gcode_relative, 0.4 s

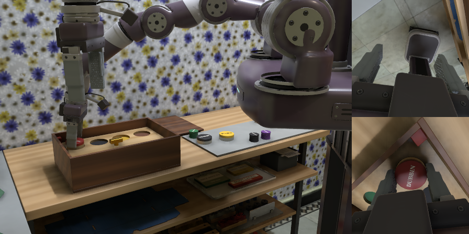R 643 -128 94, 14 2 -99, 15 -99 1, 54. L 442 216 338, 0 0 -100, 0 -100 0, 94. Camera 177 853 484, 14 -95 -29, -99 -14 -1

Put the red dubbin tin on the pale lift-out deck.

T1 G91 G1 X0.3 Y0.3 Z-5.8 A0.0 B0.0 C0.0 S41.4
